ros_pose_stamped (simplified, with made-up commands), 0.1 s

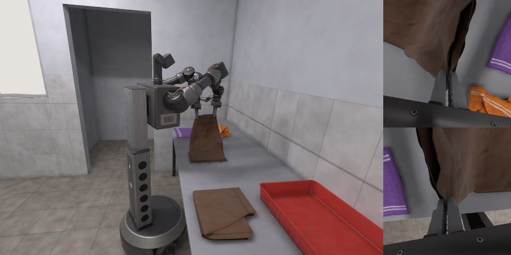R 383 -21 267, 9 -3 -100, -33 -95 0, 4. L 526 -71 282, -8 3 -100, 32 95 0, 6. Base. Camera -477 -1204 638, 54 79 -30, 83 -55 4
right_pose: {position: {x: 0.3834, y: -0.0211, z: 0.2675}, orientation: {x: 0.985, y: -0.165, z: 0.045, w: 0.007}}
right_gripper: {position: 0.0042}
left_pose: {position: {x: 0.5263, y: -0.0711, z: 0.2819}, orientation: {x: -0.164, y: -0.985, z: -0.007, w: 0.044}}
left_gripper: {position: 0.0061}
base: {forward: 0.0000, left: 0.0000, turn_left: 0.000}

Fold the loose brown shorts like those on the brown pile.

right_pose: {position: {x: 0.3829, y: -0.0204, z: 0.3043}, orientation: {x: 0.989, y: -0.143, z: 0.045, w: 0.006}}
right_gripper: {position: 0.0000}
left_pose: {position: {x: 0.5280, y: -0.0641, z: 0.3217}, orientation: {x: -0.143, y: -0.989, z: -0.006, w: 0.044}}
left_gripper: {position: 0.0057}
